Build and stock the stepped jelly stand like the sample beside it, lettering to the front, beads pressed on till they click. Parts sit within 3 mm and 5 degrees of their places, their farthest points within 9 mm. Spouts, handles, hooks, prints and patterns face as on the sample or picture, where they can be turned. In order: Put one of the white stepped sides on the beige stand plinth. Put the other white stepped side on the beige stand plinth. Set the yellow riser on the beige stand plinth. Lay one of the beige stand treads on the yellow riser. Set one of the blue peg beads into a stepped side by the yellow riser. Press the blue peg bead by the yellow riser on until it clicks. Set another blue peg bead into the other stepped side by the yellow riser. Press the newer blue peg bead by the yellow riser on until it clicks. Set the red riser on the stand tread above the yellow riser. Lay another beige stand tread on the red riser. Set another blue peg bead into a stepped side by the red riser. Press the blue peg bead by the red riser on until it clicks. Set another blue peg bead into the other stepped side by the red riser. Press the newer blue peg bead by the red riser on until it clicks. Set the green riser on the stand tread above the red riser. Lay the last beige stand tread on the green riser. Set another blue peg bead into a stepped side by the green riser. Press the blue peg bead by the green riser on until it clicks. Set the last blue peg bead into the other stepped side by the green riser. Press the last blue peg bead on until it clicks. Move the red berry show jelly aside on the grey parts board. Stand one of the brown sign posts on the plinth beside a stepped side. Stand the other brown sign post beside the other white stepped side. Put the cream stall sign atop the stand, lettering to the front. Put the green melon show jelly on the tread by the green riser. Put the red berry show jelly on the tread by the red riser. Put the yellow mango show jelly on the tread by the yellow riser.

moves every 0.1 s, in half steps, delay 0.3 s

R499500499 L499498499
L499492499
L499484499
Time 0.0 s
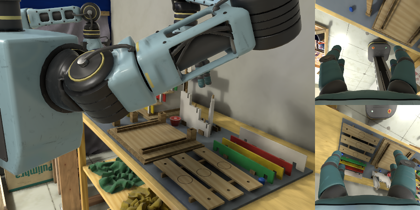C518 R521538433500600500418500557112t519434631i519566631m481566631r481434631e544495361 L445554508500600500582500443112t519566631i519434631m481434631r481566631e372510491

L499476499
L500472497
L499476496
hold
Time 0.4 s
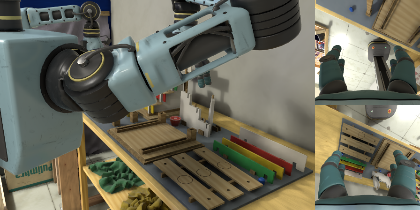C518 R521538433500600500418500557112t519434631i519566631m481566631r481434631e544495361 L445552508500600500582500443112t519566631i519434631m481434631r481566631e372510491

hold
hold
L499498499
hold
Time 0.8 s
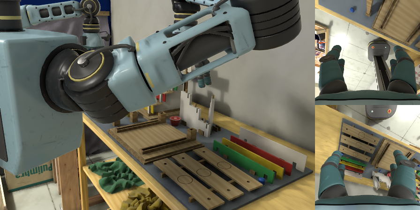C518 R521538433500600500418500557112t519434631i519566631m481566631r481434631e544495361 L445549508500600500582500443112t519566631i519434631m481434631r481566631e372509490

hold
L499496499
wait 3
B501501499
B506507494
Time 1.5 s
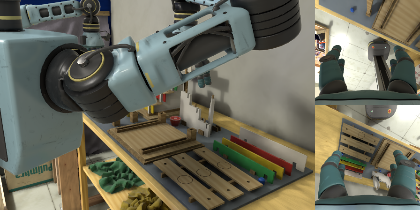C518 R521538433500600500418500557112t519434631i519566631m481566631r481434631e544495361 L445549508500600500582500443112t519566631i519434631m481434631r481566631e372509490

R499498499 B515516484
L497502503 B525527473
B534536464
B540543458
L497502503 B543545455
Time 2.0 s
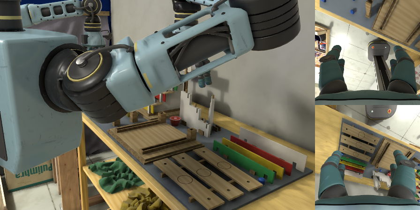C518 R522538434500600501420499560112t519434631i519566631m481566631r481434631e541495364 L448548512500600500580500440112t519566631i519434631m481434631r481566631e375509500

B543545456
B539541459
B533535465
B525526473
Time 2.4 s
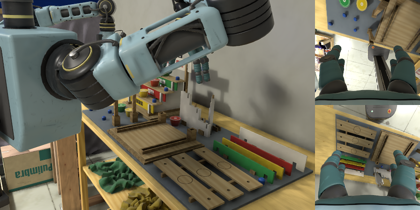C518 R524538448500600500428500569112t519434631i519566631m481566631r481434631e534495374 L460549534500600499572500431112t519566631i519434631m481434631r481566631e387509530

B515516484
hold
hold
B500500500
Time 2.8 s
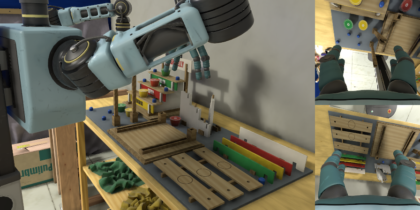C518 R526538456500600500434500576112t519434631i519566631m481566631r481434631e531495380 L471549548500600499566500424112t519566631i519434631m481434631r481566631e396508548

B502502498
B503503497
B503504497
B504505496
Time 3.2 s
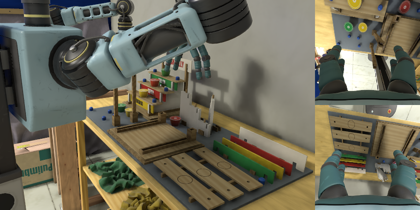C518 R526537455500600500435500576112t519434631i519566631m481566631r481434631e531495380 L471548547500600500565500424112t519566631i519434631m481434631r481566631e396509549

B504505495
B505505495
B505506494
B506507494
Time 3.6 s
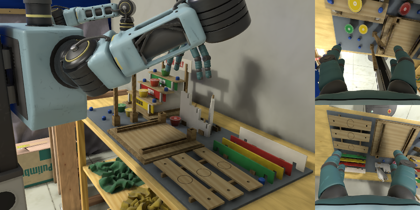C518 R527538457500600500436500577112t519434631i519566631m481566631r481434631e530495382 L473549549500600500564500423112t519566631i519434631m481434631r481566631e398509551

B506507493
B507507493
B507507493
B507508493
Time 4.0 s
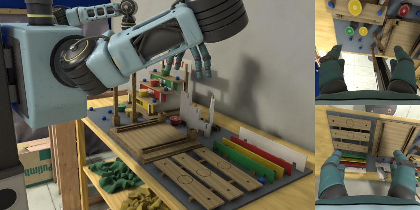C518 R528538458500600500437500578112t519434631i519566631m481566631r481434631e529495383 L475549552500600500563500422112t519566631i519434631m481434631r481566631e400509555

B507508492
B507508491
B507508492
B508509492
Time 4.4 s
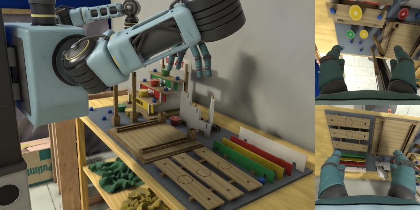C518 R528538460500600500439500579112t519434631i519566631m481566631r481434631e528495385 L478549555500600500561500421112t519566631i519434631m481434631r481566631e403509560

B508509492
B507508492
B507508492
B507508492
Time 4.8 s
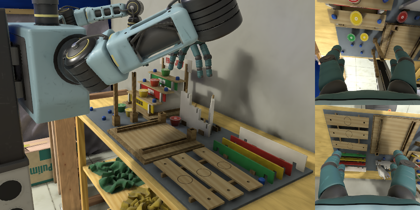C518 R529538462500600500441500580112t519434631i519566631m481566631r481434631e528495387 L481549558500600500559500420112t519566631i519434631m481434631r481566631e406509565

B507508492
B507507493
B506507494
B506507494
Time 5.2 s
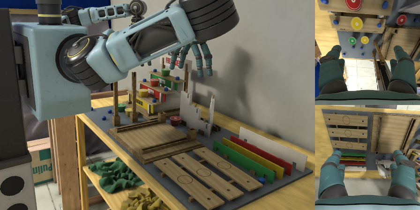C518 R530538464500600500442500582112t519434631i519566631m481566631r481434631e527495389 L484549561500600500558500418112t519566631i519434631m481434631r481566631e410509570

B505506494
B505505494
B504505495
B504504496
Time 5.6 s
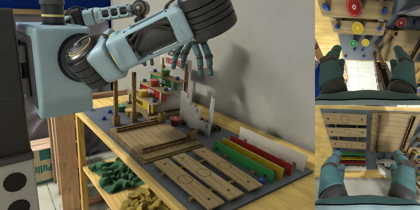C518 R531538466500600500444500583112t519434631i519566631m481566631r481434631e526495391 L487549564500600500556500417112t519566631i519434631m481434631r481566631e412509573

B503504497
B503503497
hold
B501501499
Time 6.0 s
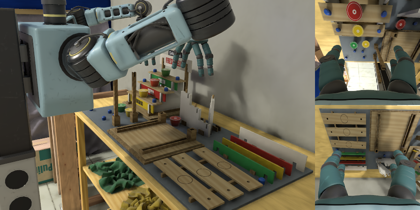C518 R531538467500600500445500584112t519434631i519566631m481566631r481434631e526495392 L488549565500600500555500416112t519566631i519434631m481434631r481566631e414509576

hold
hold
hold
hold
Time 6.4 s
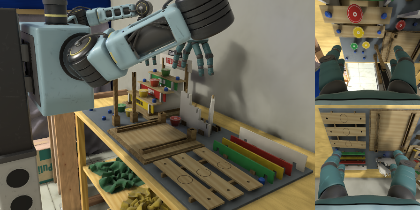C518 R532538468500600500445500584112t519434631i519566631m481566631r481434631e526495392 L489549566500600500555500416112t519566631i519434631m481434631r481566631e415509577

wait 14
R500504511500494500500t500502500i500498500m500498500r500502500
R503510528500488500500t500512500i500488500m500488500r500512500
R509522554500472500500
R515530576500456500500t500511500i500489500m500489500r500511500
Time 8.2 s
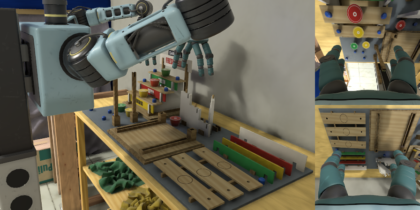C518 R532538468500600500445500584112t519434631i519566631m481566631r481434631e526495393 L489549566500600500555500416112t519566631i519434631m481434631r481566631e415509577

R519538593501440498500t500511499i500490499m500490499r500510499
R519538597503430499500t500511500i500489500m500489500r500511500
R518538595503424499500t500511500i500489500m500489500r500511500
R518536590503424499500t500512500i500488500m500488500r500512500
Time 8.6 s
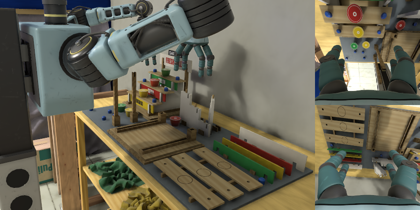C518 R534541477499600499431500573090t519447631i519554632m481554632r481446632e528496404 L489549566500600500555500416112t519566631i519434631m481434631r481566631e415509577

R517536588503422499500t500512500i500489500m500489500r500511500
R518536586503422499500t500512500i500489500m500489500r500511500
R518536586503422499500t500505500i500489500m500489500r500511500
R518536586503422499500t500505500i500495500m500495500r500505500
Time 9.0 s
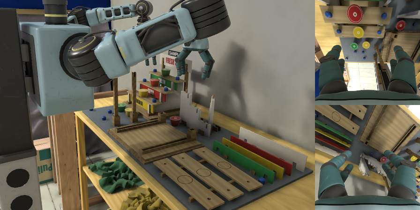C518 R537548494499600499407500537064t519461631i519541631m481541631r481459631e530499420 L489549566500600500555500416112t519566631i519434631m481434631r481566631e415509577

R516542590503422499500i500495500m500495500r500505500
R517546592503424499500t500507499i500492498m500492498r500508498
R518556590503430497500t500501500i500498500m500498500r500502500
R517560581502438496500i500499500m500499500r500501500
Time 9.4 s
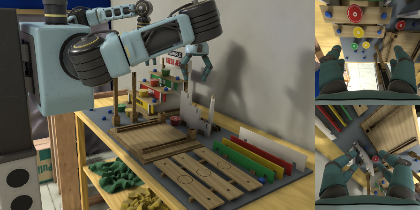C518 R540554509499600499400499491045t519470631i519531631m481531631r481469631e528504435 L489549566500600500555500416112t519566631i519434631m481434631r481566631e415509577

R512558559502456496500
R507546534502474496500
R502528512
R502512501503496499500
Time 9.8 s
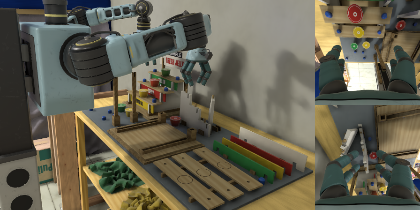C518 R543564524499600499412499453040t519472631i519528631m481528631r481472631e522512452 L489549566500600500555500416112t519566631i519434631m481434631r481566631e415509577

hold
hold
hold
hold
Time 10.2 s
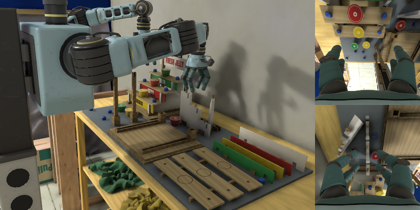C518 R544569527500600500416500446040t519472631i519528631m481528631r481472631e521514454 L489549566500600500555500416112t519566631i519434631m481434631r481566631e415508577

hold
hold
hold
R498498495
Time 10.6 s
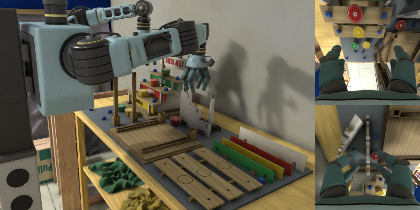C518 R544569527500600500416500446040t519472631i519528631m481528631r481472631e521514454 L489549566500600500555500416112t519566631i519434631m481434631r481566631e415509577

R497498492
hold
hold
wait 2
R497510497t500505500i500495500m500495500r500505500
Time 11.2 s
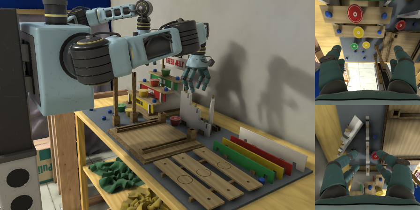C518 R544569527500600500416500446040t519472631i519528631m481528631r481472631e521514453 L489549566500600500555500416112t519566631i519434631m481434631r481566631e415509577

R498524495
R500550496t500505500i500495500m500495500r500505500
R500570496t500505500i500495500m500495500r500505500
R500586496t500505500i500495500m500495500r500505500
R499586497t500505500i500495500m500495500r500505500
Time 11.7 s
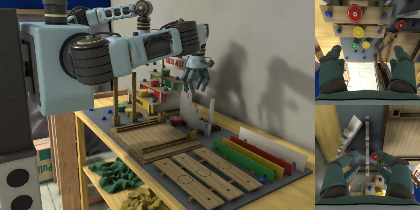C518 R544571527500600500416500446033t519476631i519525631m481525631r481475631e522516453 L489549566500600500555500416112t519566631i519434631m481434631r481566631e415509577

R499572497t500505500i500495500m500495500r500505500
R497550497t500505500i500495500m500495500r500505500
R497526497t500505500i500495500m500495500r500505500
Rt500505500i500495500m500495500r500505500
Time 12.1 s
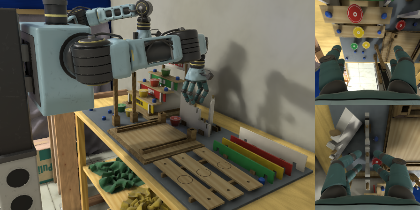C518 R544585527499600500416499446022t519481631i519519631m481519631r481481631e522523453 L489549566500600500555500416112t519566631i519434631m481434631r481566631e415509577

Rt500505500i500495500m500495500r500505500
Rt500505500i500495500m500495500r500505500
Rt500501500i500497500m500495500r500505500
Rt500506497i500491496m500491496r500508496
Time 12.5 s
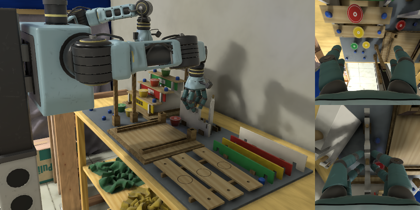C518 R544590527500600500416500446011t519487631i519514631m481514631r481486631e522524454 L489549566500600500555500416112t519566631i519434631m481434631r481566631e415509577

Rt500517491i500475486m500475486r500524486
Rt500527483i500462473m500463473r500537473
Rt500528482i500460470m500460470r500539470
R498496495m500461470
R498482495r500538471
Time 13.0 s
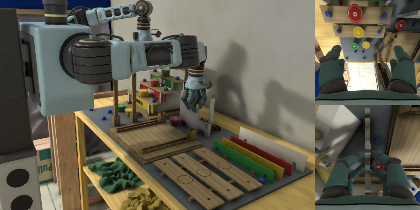C518 R544590527500600500416500446005t519490631i519511631m481511631r481489631e522524454 L489549566500600500555500416112t519566631i519434631m481434631r481566631e415509577

R498462495500502500500
R496428494500512500500
R491400490500526500500
R480380481500542500500e506434476
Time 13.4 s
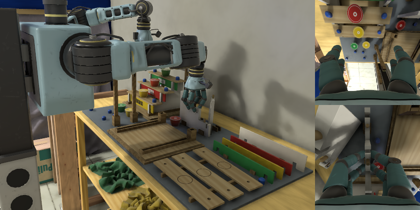C518 R544589526500600500416500446004t519490630i519511631m481511631r481490630e522523453 L489549566500600500554500416112t519566631i519434631m481434631r481566631e415509577

R466380468500554500500e511428465
R448400454500560500500e517432446
R432428440500564500500
R413462430499570502500
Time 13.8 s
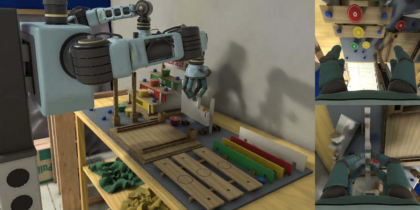C518 R542573525500600500408500460004t519490630i519511631m481511631r481490630e524513449 L489549566500600500555500416112t519566631i519434631m481434631r481566631e415508577

R398486428499578502500
R384500441499582502500
R376504464499582502500
R370506494500582504500t500526484m500461469
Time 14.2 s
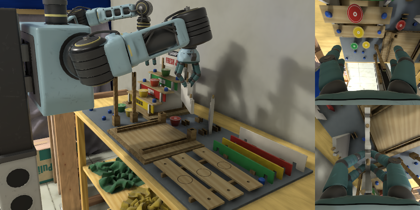C518 R530561516501600501400501498004t519490630i519511631m481511631r481490630e527504437 L489549566500600500555500416112t519566631i519434631m481434631r481566631e415509577

R368512519500582504500
R376528536500578504500
R387548541499570502500
R414572533499560502500e464508567
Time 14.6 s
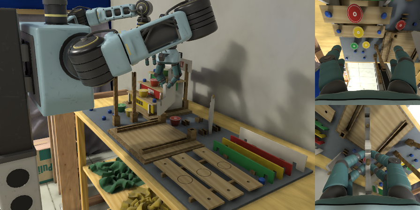C518 R510562511501600501411501545004t519490630i519511631m481511631r481490630e525499437 L489549566500600500555500416112t519566631i519434631m481434631r481566631e415508577

R438590523501550503500e451484559
R467584512501536503500e449468543
R486566503502522501500e453466532
R496536498e473480517
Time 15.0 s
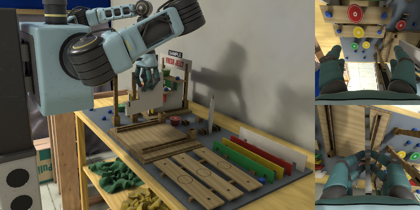C518 R492571517501600500436501577004t519490630i519511631m481511631r481490630e518498449 L489549566500600500555500416112t519566631i519434631m481434631r481566631e415508577

hold
hold
hold
hold
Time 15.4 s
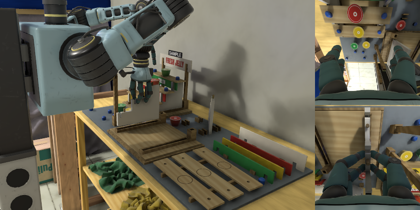C518 R489581518500600500446500584004t519490630i519511631m481511631r481490630e512494453 L489549566500600500555500416112t519566631i519434631m481434631r481566631e415508577

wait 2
R500504500504500502500
R500510500506500501500
R500512500
R500512500
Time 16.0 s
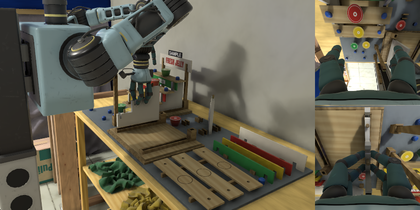C518 R489582518500600500446500584004t519490630i519511631m481511631r481490630e512494453 L489549566500600500555500416112t519566631i519434631m481434631r481566631e415508577

R499514497
R499516497
R499518497e497504507
R499520497e494504508
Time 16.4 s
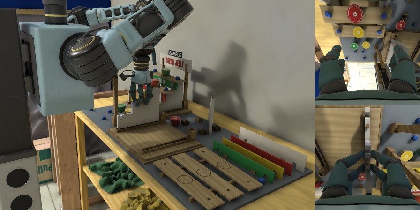C518 R489584519499600503446497584004t519490630i519511631m481511631r481490630e513494453 L489549566500600500554500416112t519566631i519434631m481434631r481566631e415508577

R501518498e495504507
Re498506504
Rt500525485i500460469
hold
